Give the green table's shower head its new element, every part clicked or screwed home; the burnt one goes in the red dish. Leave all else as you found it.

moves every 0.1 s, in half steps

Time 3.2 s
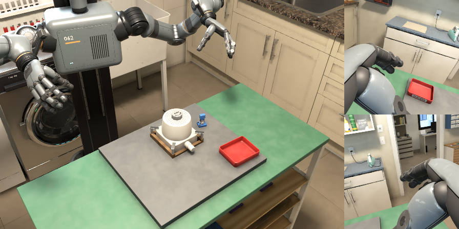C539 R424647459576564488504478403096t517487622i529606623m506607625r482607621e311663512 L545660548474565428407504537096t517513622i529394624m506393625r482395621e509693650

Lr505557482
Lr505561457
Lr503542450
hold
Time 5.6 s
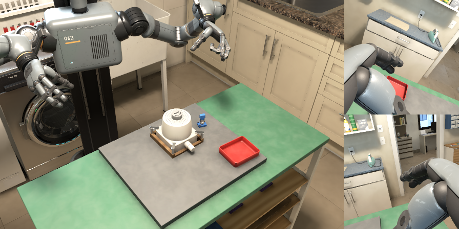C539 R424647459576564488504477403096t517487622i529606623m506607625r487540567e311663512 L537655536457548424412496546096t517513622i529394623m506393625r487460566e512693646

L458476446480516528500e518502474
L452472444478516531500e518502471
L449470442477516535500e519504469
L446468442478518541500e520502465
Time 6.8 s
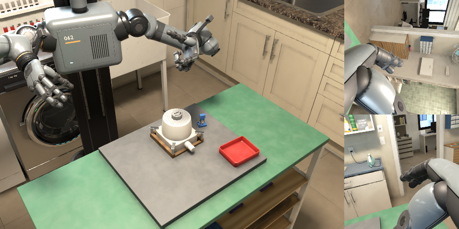C539 R424647459576564488504477403096t517487622i529606623m506607625r487540567e311663512 L506632498434451444474444579096t517513622i529394623m506393625r487460566e527690621

L482494429510512574500e522478456
L492508427516508576500e521476458
L501520422521504576500e519472457
L511532419524498576500e518470458
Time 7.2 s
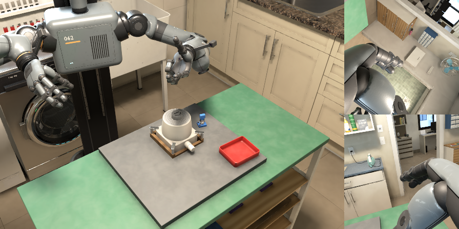C539 R424647459576564488504477403096t517487622i529606623m506607625r487540567e311663512 L506633482466429439514431571096t517513622i529394623m506393625r487460566e531685611

L524540419524490576500e518464458
L541540426521478570500
L556532440516466556500e511470460
L559526455514458540500e507476465
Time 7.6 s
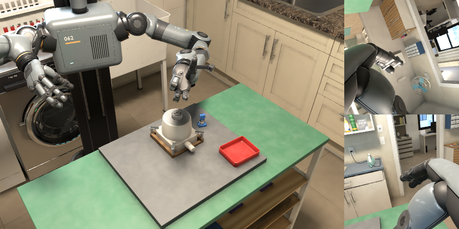C539 R424647459576564488504478403096t517487622i529606623m506607625r487540567e311663511 L517641466512432428534434567096t517513622i529394623m506393625r487460566e534680601

L556526471518454525500e505480465
L547532483526452513500e502488466
L535544492535456505500e499494466
L521554499545462498500e499492466
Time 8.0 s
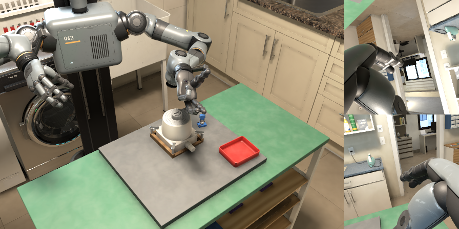C539 R424647459576564488504477403096t517487622i529606623m506607625r487540567e311663512 L527650463541449424518423561096t517513622i529394623m506393625r487460566e534677594

L509564505555470495500e499490466
L497568510562478496500e497488459
L488562518567482500500e496482453
L487546526567484510500
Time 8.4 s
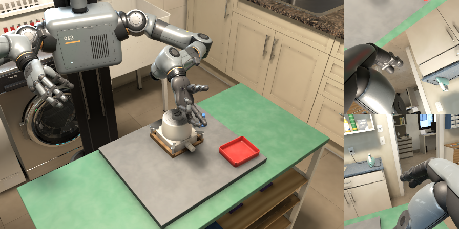C539 R424647459576564488504477403096t517487622i529606623m506607625r487540567e311663512 L527665466553486417509403522096t517513622i529394623m506393625r487460566e534674586

L493518528559478522500e498450445
L500488526545470531500e498432445
L501474518535466536500e494428447
L496480515533470536500e492424455
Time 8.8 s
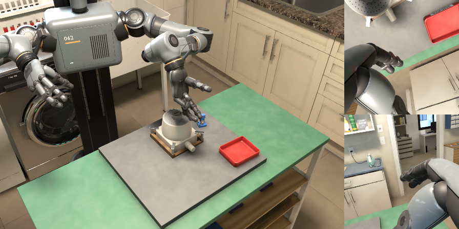C539 R424647459576564488504477403096t517487622i529606623m506607625r487540567e311663512 L527665471568525431529404494096t517513622i529394623m506393625r487460566e534662575

L484502510539482531500e490428458
Re500500500 L476530511548494526500e484436462
L469550514555506524500e482442465
L468558518558516520500e481448469
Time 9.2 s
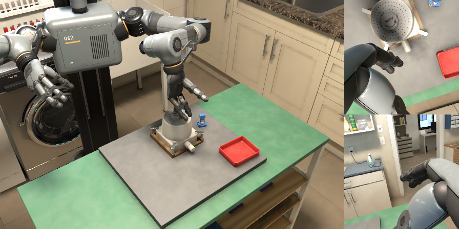C539 R424647459576564488504477403096t517487622i529606623m506607625r487540567e311663512 L522672474564555446544416467096t517513622i529394623m506393625r487460566e530648567

L470556525556520519500e480452471
L475550531552520521500e480456477
L478540534548518523500e479458478
L481528536544516525500e479458481
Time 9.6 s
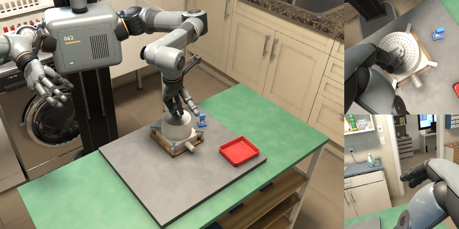C539 R424647459576564488504478403096t517487622i529606623m506607625r487540567e311663512 L516683481547581465547443432096t517513622i529394623m506393625r487460566e526638562

L484516536540512524500e480460484
L487506533533510523500e480462487
L489500530527508524500e480464489
L492492527523504523500e482466493
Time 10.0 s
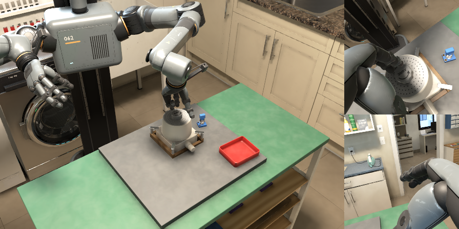C539 R424647459576564488504478403096t517487622i529606623m506607625r487540567e311663512 L513686489529594484548471417096t517513622i529394623m506393625r487460566e522629559

L493488522518502522500e482466493
L494484521515502520500e484470495
L493482518512500520500e485474496
L494482513509500517500e487476497
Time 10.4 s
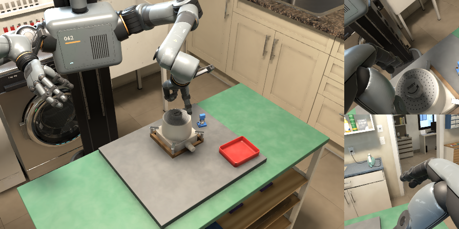C539 R424647459576564488504478403096t517487622i529606623m506607625r487540567e311663512 L511682494512599496551491414096t517513622i529394623m506393625r487460566e519623559

L496482512506500515500e488478498
L495482509504500514500e490482500
L497484508504500511500e490486500
L499486504503500510500e493488499
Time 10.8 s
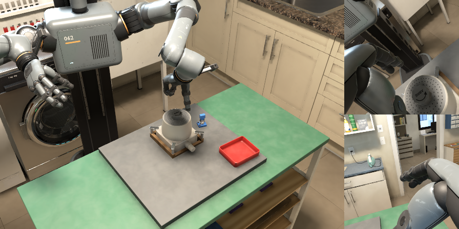C539 R424647459576564488504477403096t517487622i529606623m506607625r487540567e311663512 L510679496503600499551498414096t517513622i529394623m506393625r487460566e516619559

L499490504502498507500e496492499
L499492502502498504500e496494502
L499498502
hold
hold
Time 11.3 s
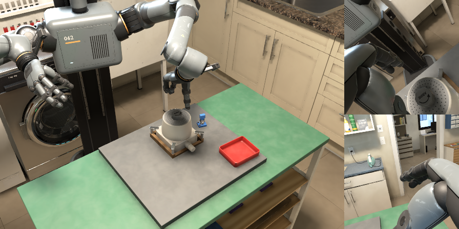C539 R424647459576564488504478403096t517487622i529606623m506607625r487540567e311663512 L509677496500600500552500415096t517513622i529394623m506393625r487460566e515618559

R508508503502492501500t500504501i500496501m500496500 L500502500t500496501i500504501m500504500
R519520508506482502500m500495500 L500504500t500490502i499509501m500510500
R539538516510468503500t500504501i500496501m500495500 L500508500t500489501i499511501m500512500
R555556524514456501500t500504501i500496500m500495500 L500512500499500502500i499511500m500512500
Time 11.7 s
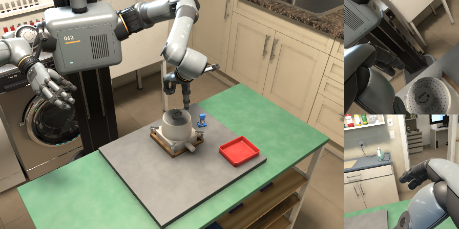C539 R428651461575566501517482403095t517491623i529602625m506603625r487540567e313666510 L509678496500600500552500415086t517505624i528403625m506402625r487460566e516618558

R569572529518452499500t500513502i500494501r500500499 L501516498t500495500i500505500m500505500
R577580535520454498500t500503501i500498500m500498500r500499500 L501518498t500498500i500501500m500501500
R581582539519464495500m500499500r500500501 L500518500t500485501i500506501m500506500r500500499
R577578538518476494500t500496499r500500501 L500516503t500497500i500502500m500502500r500500501
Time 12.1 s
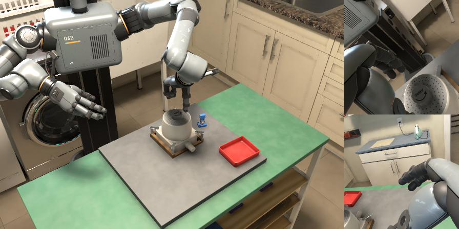C539 R444668470571562534547494412086t517496624i528598625m506599625r487540567e325679505 L509682496500600500552500415074t517498624i528408625m506407625r487460566e516619558

R564568535514488496500 L500514503t500487500i500506500m500506499r500500499
R550554530510496497500 L500512500t500505499i500498499m500499500r500500501
R534536522e520524501 L500508500
R518522512 Lt500507500
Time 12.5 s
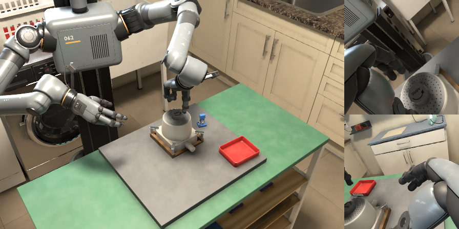C539 R456679476570557543552500415087t517495624i528599625m506599625r487540567e332687505 L509685496500600500552500415067t517494623i527410625m506410624r487460567e517621558

R508510506500502500500 Li500499500
hold
R500500500 L499500502
hold
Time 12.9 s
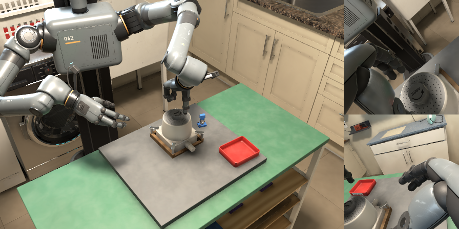C539 R457681477570557542551500414088t517495624i528599625m506599625r487540567e333688505 L509685496500600500552500415072t517498624i528409624m506410625r487460567e517621558

hold
hold
L499508502t500496500i499506500m500505500e498496499
L498518506e502498501
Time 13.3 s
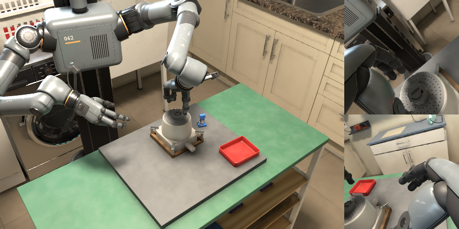C539 R457681477570557542551500414088t517495624i528599625m506599625r487540567e333687505 L509686496500600500552500415068t517496624i527412625m506412625r487460567e517620558

L498530509t500496500i499506500m500505500e505504504
L500538510t500496500i499506500m500505500
L499538507t500496500i499505500m500505500
L499534507t500496500i499505500m500505500
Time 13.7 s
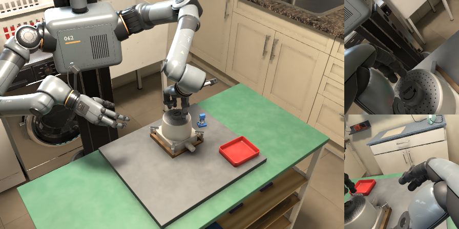C539 R457681477570557542551500414088t517495624i528599625m506599625r487540567e333687505 L509694498500600500552500415056t517491624i527419625m506418625r487460567e518622559

L499528504t500496500i500505500m500505500
L499522502t500496500i500505500m500505500
L499516502t500496500i500505500m500505500
L500512500t500496500i500505500m500505500
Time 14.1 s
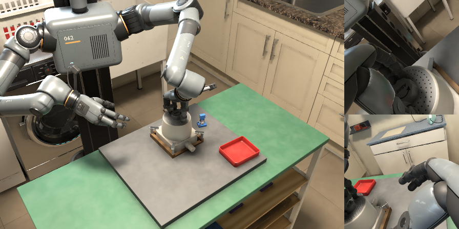C539 R457681477570557542551500414088t517495624i528599625m506599625r487540567e333687505 L509698499500600500552500415046t517487624i526425625m506424625r487460567e519624559

Lt500496500i500505500m500505500
Lt500496500i500500501m500505500
Lt500495500i500499500m500502500
Lt500495500i500499500m500499500
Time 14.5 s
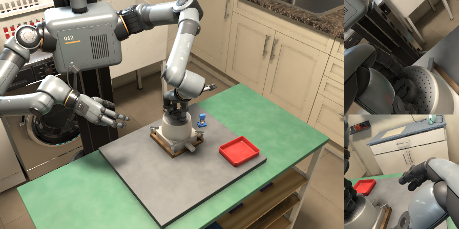C539 R457681477570557542551500414088t517495624i528599625m506599625r487540567e333687505 L509698499500600500552500415040t517483624i526426625m506427625r487460567e519624558

Lt500495500m500499500
Lt500495500
Lt499495500
Lt499495500
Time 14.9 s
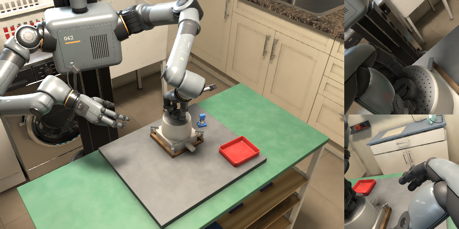C539 R457681477570557542551500414088t517495624i528599625m506599625r487540567e333687505 L509699499500600500552500415035t517477624i526425625m506426625r487460567e519624558

Lt500495500
L500502500500490500500t502480495i499511498m500511497r500500498
L499502502500474500500t505460483i498522494m500522492r500500497e504494508
L499502502500450500500t508448469i497531490m500529487
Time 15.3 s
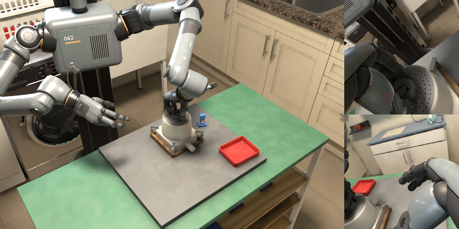C539 R457681477570557542551500414088t517495624i528599625m506599625r487540567e333687505 L509699499500600500563500422030t514474623i526427624m506427625r487460565e519624559

L499500502499430502500r500500497
L497500500499414502500t512448468i497530489m500530486r500500497e541512558
L497500498499404502500
L497500498499402502500t515448468r500500497
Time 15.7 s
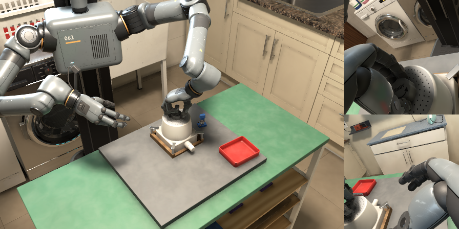C539 R457681477570557542551500414088t517495624i528599625m506599625r487540567e333687505 L509699499500600500597500475029t512473623i526428624m506427625r487460562e526625570

L497500498499402502500
L498500496499404502500
L498500496499404502500t513448468r500499497e512484584
L498500496499404502500
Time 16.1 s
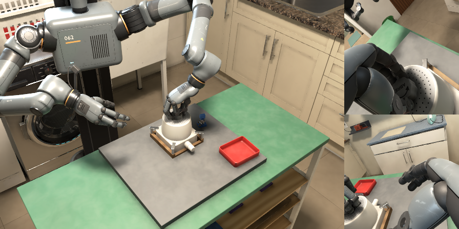C539 R457681477570557542551500414088t517495624i528599625m506599625r487540567e333687505 L509698500500600500589500545029t516474623i526428624m506429624r487459559e531622588

L499502494499406502500
L499502494499414502500
L499502494499424502500m500527487r500499499e495490547
L499502494499432502500
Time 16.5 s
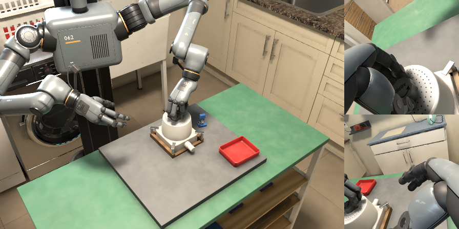C539 R457681478570557542551500414088t517495624i528599625m506599625r487540567e333687505 L509698499500600501548499588029t518474623i526428624m506429624r487458557e531620602

L498502493499436502500e504512534
L497502495499436502500
L499502494497434500500e510532516
L501502493498426499500e512532504
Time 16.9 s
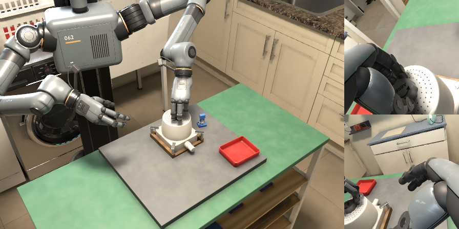C539 R457681477570557542551500414088t517495624i528599625m506599625r487540567e333687505 L508698500499600501501499600029t517474623i526428624m506429624r486458557e532624607

L501502493498418499500
L501502493497410500500
L502502491497406500500
L502502491500404500500
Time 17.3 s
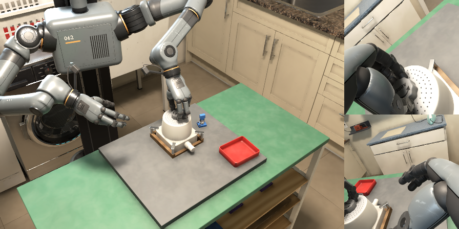C539 R457681478570557542551500414088t517495624i528599625m506599625r487540567e333687505 L508698500499600500439499579029t517474623i526428624m506429624r486458557e533625600

L505502491500404500500
L505502491500402500500e476474404
L505502491501402498500e470476402
L506502492501408498500e469484411
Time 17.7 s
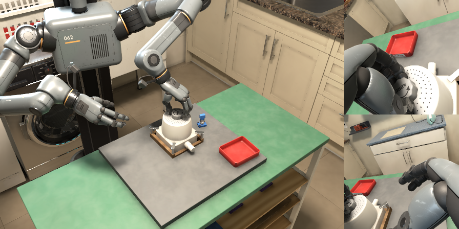C539 R457681477571557542551500414088t517495624i528599625m506599625r487540567e333687505 L508698499499600500402499521029t517474623i526428624m506429624r486458557e529620582

L507502495501416498500e466484427
R504502498 L507502495498438499500e470486448
L507502495498460499500
L508502496500480500500
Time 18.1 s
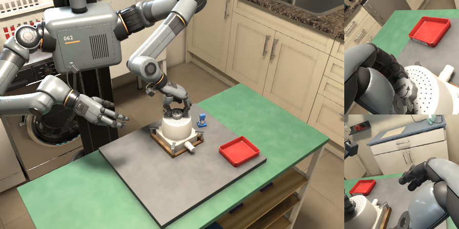C539 R457681477571557542551500414088t517495624i528599625m506599625r487540567e333687505 L508698499499600499402499481029t516474623i526428624m506429624r486458557e523618570

hold
L508502496501498498500
hold
Lt508454477i498524493m500522491
Lt503481495i499509498m500509497
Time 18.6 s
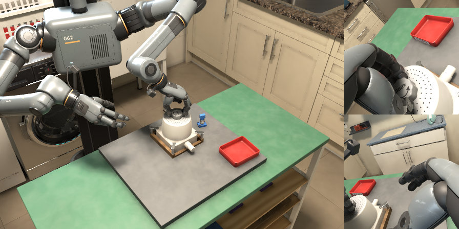C539 R457681477571557542551500414088t517495624i528599625m506599625r487540567e333687505 L508698499499600500402499479030t516475623i526428624m506429624r486458557e523618570

L508500496t500501500i500499500m500499500
Lt500501500i500499500
Lt500501500i500498500m500498500
L502498497501510498500t501500499i500497500m500498500
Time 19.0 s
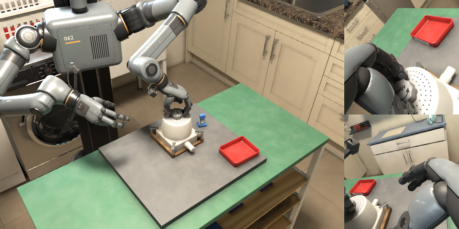C539 R457681477570557542551500414088t517495624i528599625m506599625r487540567e333687505 L508698499499600499402499480036t515479624i526427624m506427625r486458557e523618570

L501494498501522498500t502503499i501494500m500494500r500500501
L500492503500540497500t502510499i501489500m500490500r500501505
L499494504498560499500t501512500m500490500r500502506
L496496505500582500500t500508500i500495500m500495500r500502507e528508571
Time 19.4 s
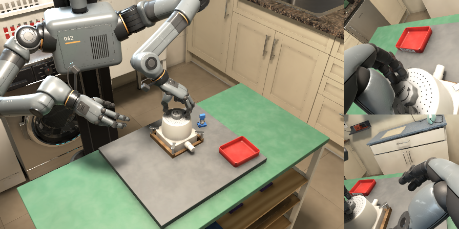C539 R457681477570557542551500414088t517495624i528599625m506599625r487540567e333687505 L508697499499600500401499516055t517489623i527416625m506417625r487459561e526618576

L495498506500596500500t500502500i500501500m500501500r500501505
L496500505498604499500t500498500i500503500m500502500r500500504
L499502504500606497500
R500500500 L502500504500606497500
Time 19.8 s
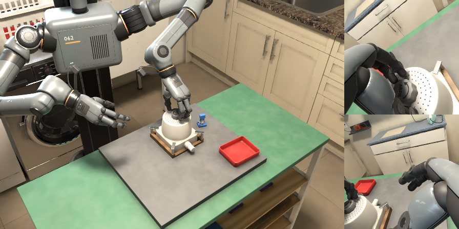C539 R457681477570557542551500414088t517495624i528599625m506599625r487540567e333688505 L507697500500600500440500580053t517488623i527419625m506419625r487460566e532624596

L503500502500604500500e506520582
L503498502499596502500
L504498501497584500500
L504500501498576499500
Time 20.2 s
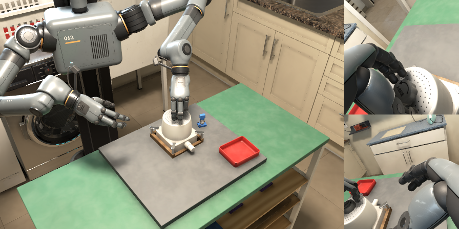C539 R457681477570557542551500414088t517495624i528599625m506599625r487540567e333687505 L508697500500600500503500600053t517488623i527419625m506419625r487459566e533627609

L506500499500574500500
L504500498500574500500
L503500500501574498500
L502500501501578498500e505504455
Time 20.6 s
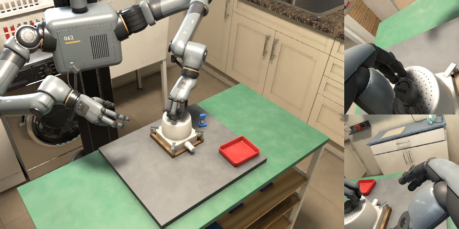C539 R457681477570557542551500414088t517495624i528599625m506599625r487540567e333687505 L509697500500600500555500584053t517488623i527419625m506419625r487459566e533625606

L500498500500584500500
L500500500500592500500
L500500497500602500500
L498502499501608498500
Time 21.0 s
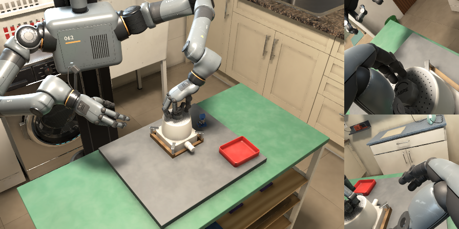C539 R457681477570557542551500414088t517495624i528599625m506599625r487540567e333687505 L509696500500600499596501529053t517488623i527419625m506419625r487459566e533628592

L498502499501608498500
L501502498501608498500
L501502498502606497500e474520408
L500502500502604497500
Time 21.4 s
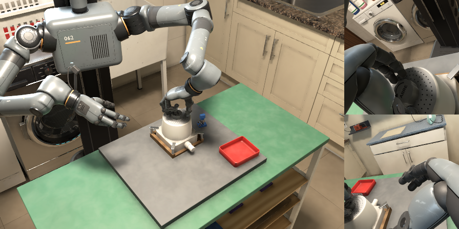C539 R457681477570557542551500414088t517495624i528599625m506599625r487540567e333687505 L509696499499600499588501453053t517488623i527419625m506419625r487459566e530632572

L500500500501602496500e466502430
L500502500501580496500
L500502500501554496500
L502504501502530497500e488498483
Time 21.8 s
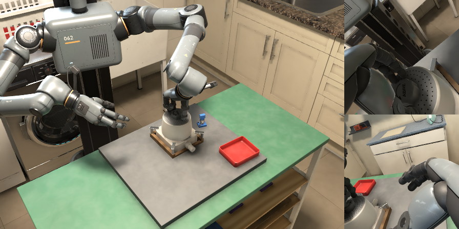C539 R457681477570557542551500414088t517495624i528599625m506599625r487540567e333687505 L508697499499600499553500415053t517488623i527419625m506419625r487459566e525633562

L502502501501512498500
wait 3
L502500501
hold
L502500501
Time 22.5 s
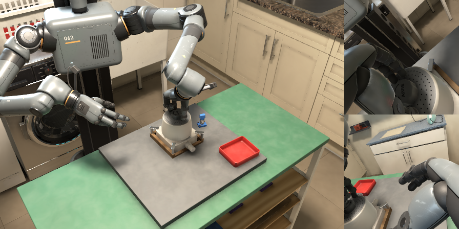C539 R457681477570557542551500414088t517495624i528599625m506599625r487540567e333687505 L509697499499600500551500414053t517488623i527419625m506419625r487459566e524633561

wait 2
L500502500t500499500i500501500m500501500
L500504500t500495500i500505500m500505500
hold
L500502500i500505500m500505500
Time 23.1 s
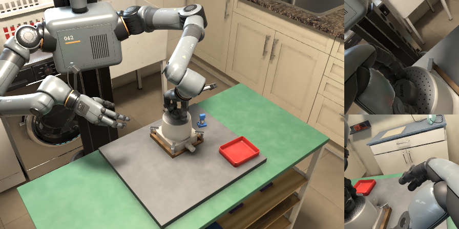C539 R457681477570557542551500414088t517495624i528599625m506599625r487540567e333687505 L509698499499600500551500414046t517485623i526422625m506422625r487459566e524633561

L499502502t500496500i500505500m500505500
L499502502i500505500m500505500
Lt500497500i500505500m500505500
L500500500500498500500t500497500i500505500m500501500
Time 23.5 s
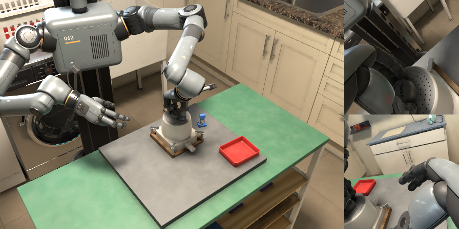C539 R457681477570557542551500414088t517495624i528599625m506599625r487540567e333687505 L509698499499600500551500414037t517481623i526427625m506427625r487459566e524633561

L501500498500488500500t500497500i500505500
L501500498500474500500t500496501i500499500m500499500
L503500500500452500500
L502500501499430502500t500496500e520492539
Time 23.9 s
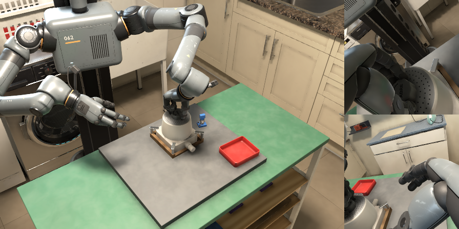C539 R457681477570557542551500414088t517495624i528599625m506599625r487540567e333687505 L509698499500600500567500426035t517478624i526427625m506426625r487459566e526633563

L500500503499414502500t500490498i499508499m500507498
L500500503499406502500t503469489i498520495m500518494r500500498
L499500502500404503500t506453476i498530490m500527488r500500497e524486576
L500500500500402503500t508449471i497531488m500529487
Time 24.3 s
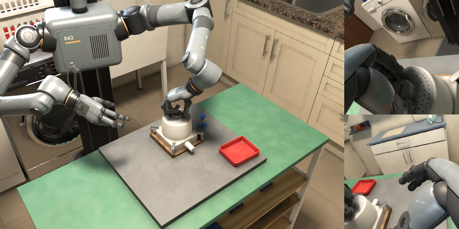C539 R457681477570557542551500414088t517495624i528599625m506599625r487540567e333687505 L509698500500600500599500483030t516475623i526429625m506428625r487459565e531631577

L500498500499402502500t509448470i497532487m500530486r500500497
L500498500500404500500r500500497e510482590
L500500500500404500500
L502500501500406500500r500500497
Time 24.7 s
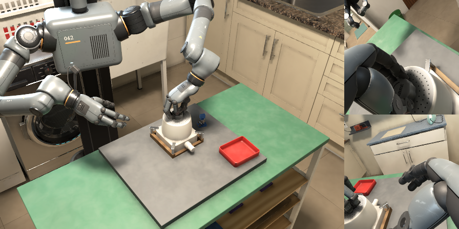C539 R457681477570557542551500414088t517495624i528599625m506599625r487540567e333687505 L508698500500600501585499553029t516474623i526429625m506427625r487459561e534627595

L502500501499412502500
L503500500499420502500
L503500500498426499500r500499498
R503500500 L503500500498424499500
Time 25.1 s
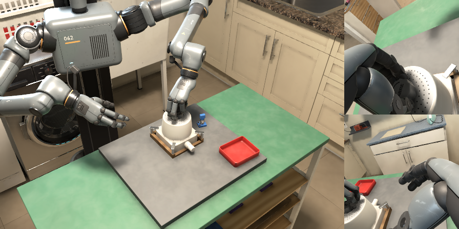C539 R457681477570557542551500414088t517495624i528599625m506599625r487540567e333687505 L508697500500600501540499592029t516474623i526429625m506427625r487459559e533628607

L503500500499424502500
L503500500499422502500i497533487r500499498
L503500500500418500500
L503500500500412500500e500490464
